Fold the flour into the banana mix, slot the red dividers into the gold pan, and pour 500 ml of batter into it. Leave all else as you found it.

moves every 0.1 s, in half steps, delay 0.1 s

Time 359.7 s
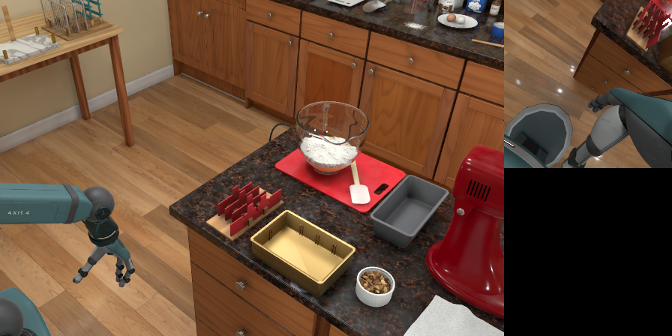C537 R415738455454582465565557549096t515488623i521606624m504606625e356647406

hold
R500496500
R500486500e500486500
R500472500e500470500
R500460500e500458500
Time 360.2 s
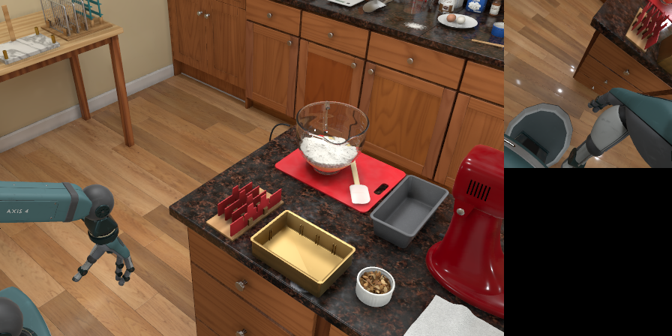C537 R415735455454582465565557550096t515488623i521606624m504606625e356644406

R500450500e498458499
R500446500e497458498
R500452500e498458499
R500456500e500458500
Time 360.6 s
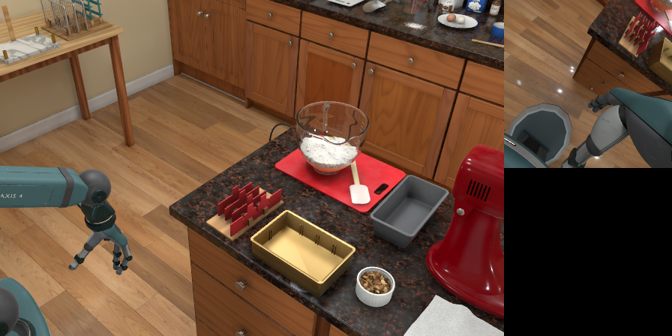C537 R415725455454582465565557550096t515488623i521606624m504606625e355638406

R500458500e500458500
R500458500e500458500
R500460500e502458501
R500460500e502458501
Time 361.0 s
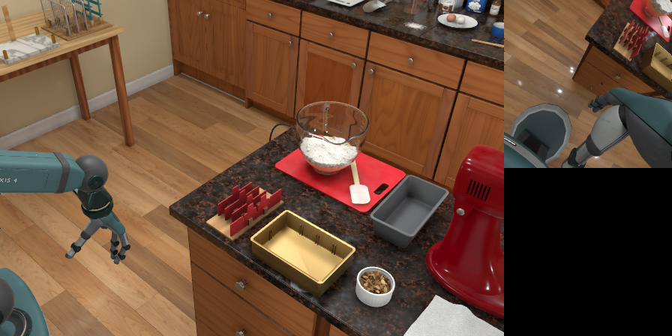C537 R415716455454582465565557550096t515488623i521606624m504606625e355629406

R500460500e502458501
R500460500e500458500
R500460500e500458500
R500466500e503458502
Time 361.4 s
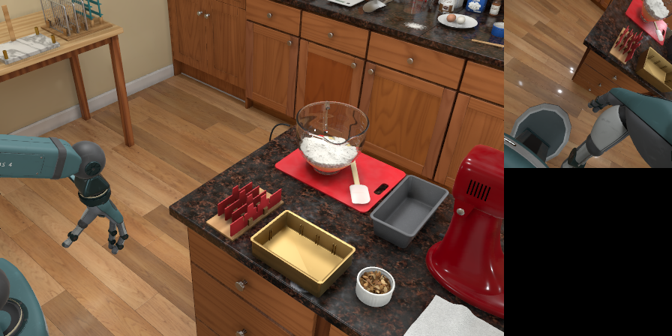C537 R415708455454582465565558549096t515488623i521606624m504606625e355620406

R500476500e504464505
hold
hold
hold
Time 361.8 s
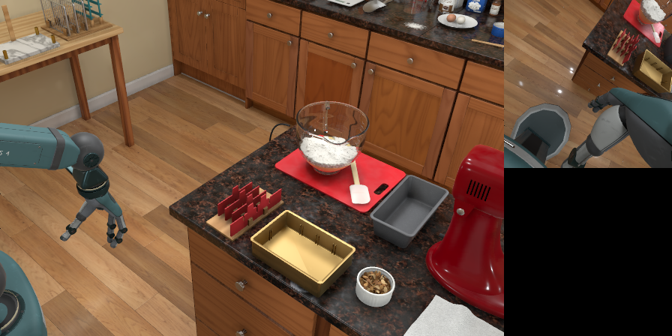C537 R415704456454582465565558549096t515488623i521606624m504606625e356613406

hold
hold
R509494508502498497500
R520484518506496494500
R536470534510492487500
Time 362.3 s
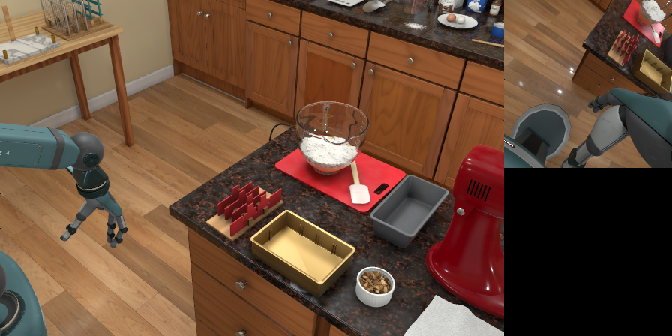C537 R415704456455582465565557550096t515488623i521606624m504606625e356613406

R553460548515488481500
R566450562519486474500
R574444569521484471500
R576440573522484469500
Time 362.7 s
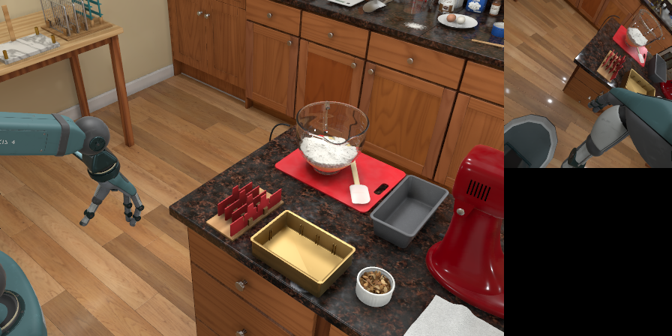C537 R426696466469590471568543560096t515488623i521606624m504606625e359613408

R576440573520484468500
R574438572520484468500
R571434570519486470500
R567426568518486469500
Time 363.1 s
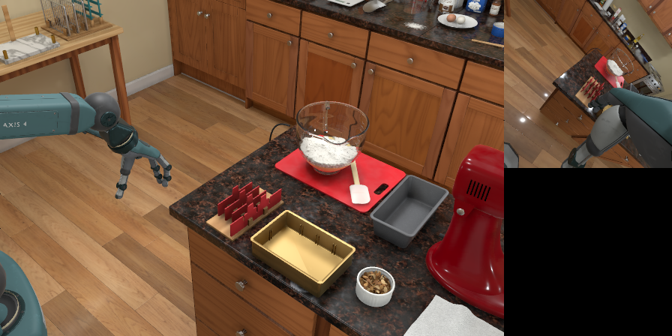C537 R443684481493598481567518572096t515488623i521606624m504606625e363612411

R562418565518486469500
R555412561515486469500
R550406558512486470500
R548402554512486470500
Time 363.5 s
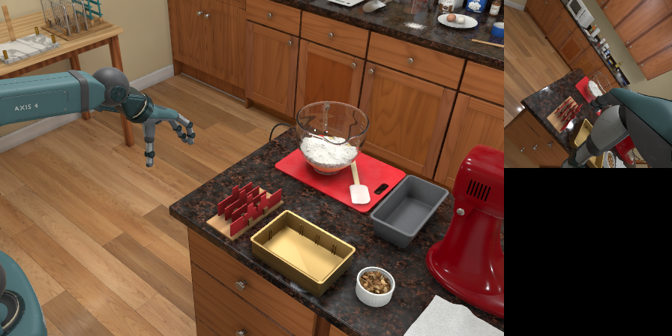C537 R458667495516599493560496580096t515488623i521606624m504606625e368612415

R546402553511488472500
R543410550510488474500
R539422545509490475500
R528442532508494482500
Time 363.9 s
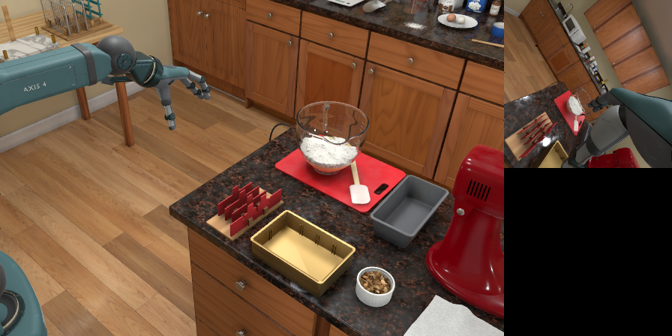C537 R468647506535594502550479584096t515488623i521606624m504606625e373612420

R517464519504496489500
R507484508
R503496504
R500498500501500498500
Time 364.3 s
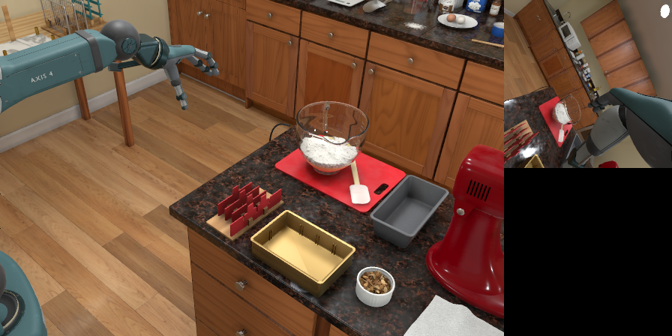C537 R473638511543590506545473585096t515488623i521606624m504606625e376612422

hold
hold
R500502500
Ri499500500m500493500
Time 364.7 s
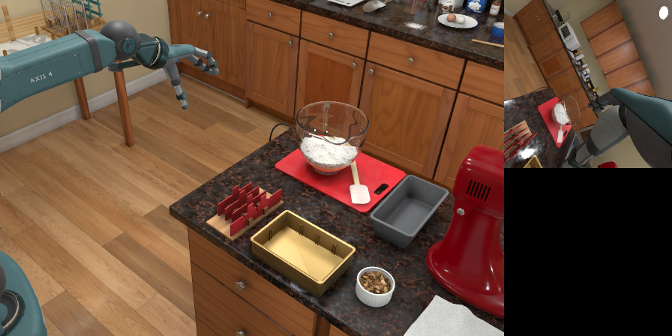C537 R473638511544590507545472585096t515488623i521606624m504606625e376612422

Ri497500500m500467494
Ri495500500m501444473
Ri495500500m502447456
Rm502470459
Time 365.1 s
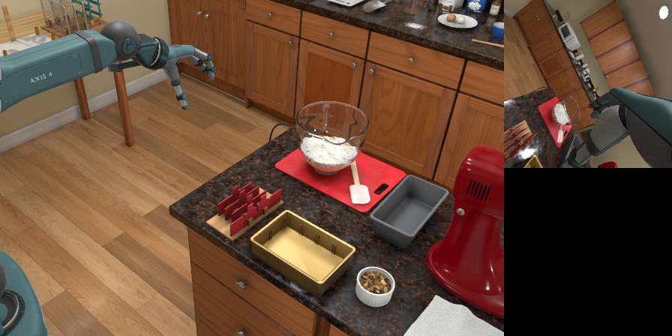C537 R473638511544590507545472585081t515488623i518605624m504562611e376612422

Rm501490476
Rm500497491
Rm500499495
hold
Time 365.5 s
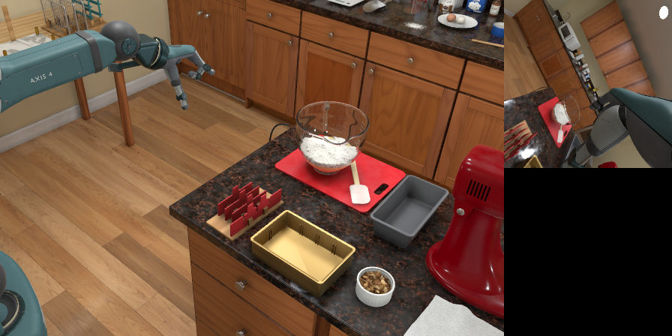C537 R473638511544590507545472585072t515488623i515605624m506543578e376612422

hold
hold
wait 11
R508502486502504501500t500508502i500486502
R518506469503510504500t500512501i500483498
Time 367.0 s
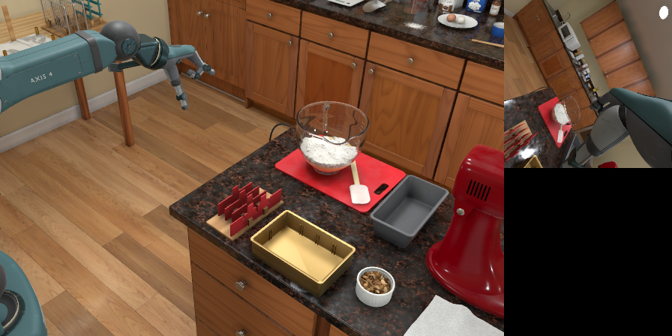C537 R473638511544590507545472585072t515488623i515605624m506543575e376612422

R534514439505520507500t500512501i500484497
R549520413507528508500t500510498i500488486
R560524394509534509500t500509493i501488484
R563524384510538510500t500512486i501490487
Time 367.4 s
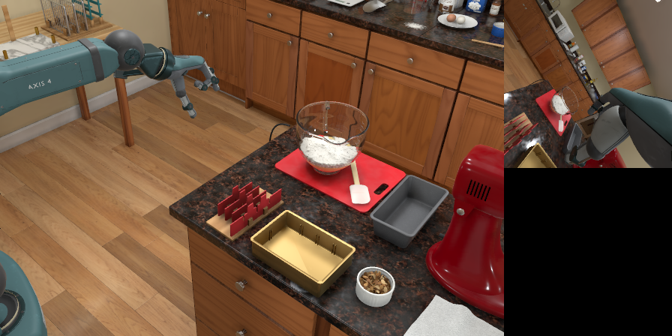C537 R480641497540592504559471575046t515502624i515583617m506543575e373612419

R561526378510540510500t501512484
R558526377510540510500t501512488i500497499
R551526373511540509500t499501500i500497500m500500499
R546528370511540509500t499506502i501491498m500500497
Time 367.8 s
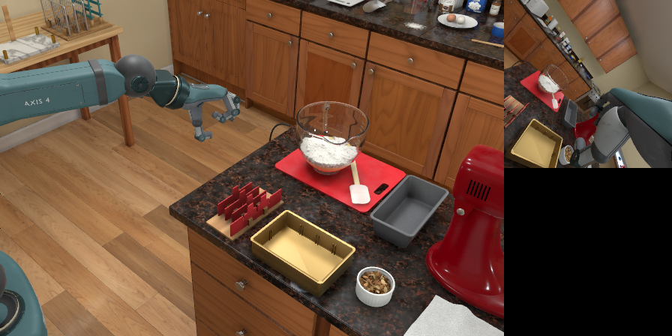C537 R490646476534594502577471556029t516516609i516575607m506543575e372612418

R539526366509540508500t500502498i500498500m500500499
R533528363510540506500t501501496
R525528362512540507500m500500501
R517526363513542505500t500501498
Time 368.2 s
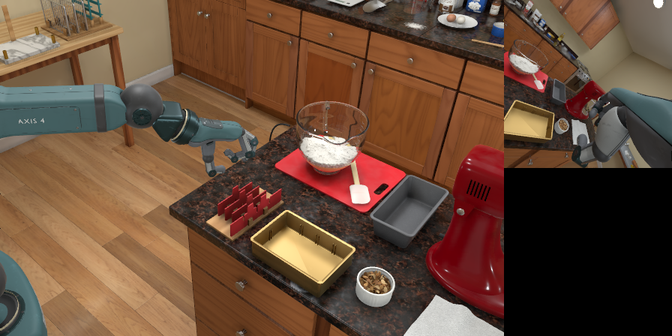C537 R498652450529596501591472529023t516520608i517571607m506543573e371612417

R509526361511542504500t500507498i501494498m500500499
R504528362511540504500t500503500i500501500m500500501
R497528363511540504500t500503499i500497499m500500499
R490528363512542502500t500499501i499504501m500500501
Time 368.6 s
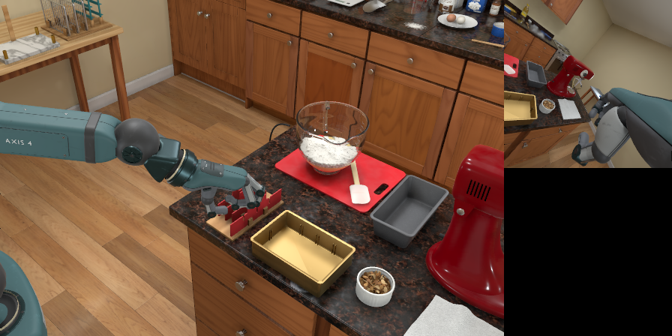C537 R499658423526596503597474499018t516523606i517569606m506543573e369612416

R482526364512542502500
R474528366512542502500
R468528369513540501500t500499500
R462528371512540500500
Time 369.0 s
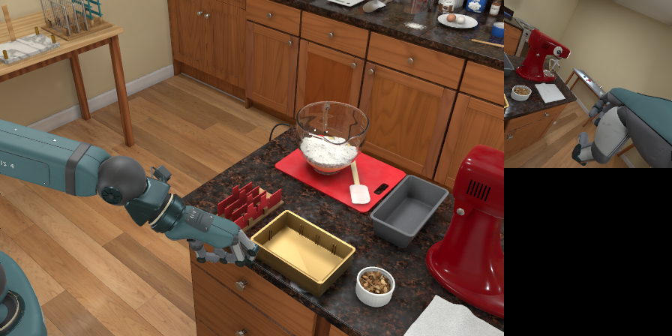C537 R495665394526596506591478465021t516522607i517573607m506543574e368612417

R456528374512540500500
R450526376512542500500
R443528381513542498500
R437528384511542497500
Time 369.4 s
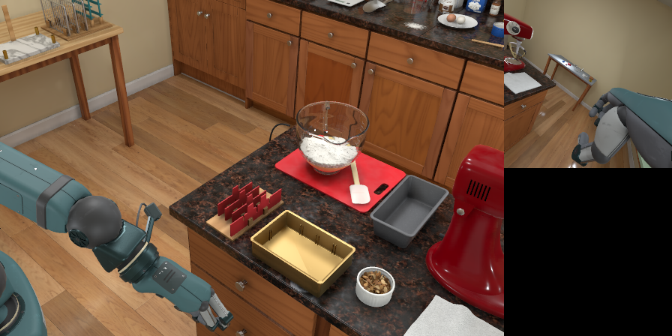C537 R486670370529596508576482438022t516522606i517573607m506543574e367612417

R430528387511542497500
R427528393511542497500
R423528397511542497500
R418528401511542497500
